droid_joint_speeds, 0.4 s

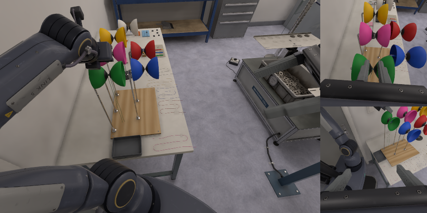R joints -25 5 -5 80 31 96 104, 333 -50 1339, -21 73 -65, 97 23 -4, 110. L joints -1 -27 -6 110 133 -55 34, 348 434 1250, 59 40 -70, 56 -83 0, 20. Torso joints 548. Camera 38 37 1556, 56 30 -78, 47 -88 0

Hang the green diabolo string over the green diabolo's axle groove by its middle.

[0.00, 0.00, 0.00, 0.00, 0.00, 0.00, 0.00, 0.00, -0.03, -0.27, 0.33, -0.12, 0.09, -0.47, -0.03, 0.24, 0.000]
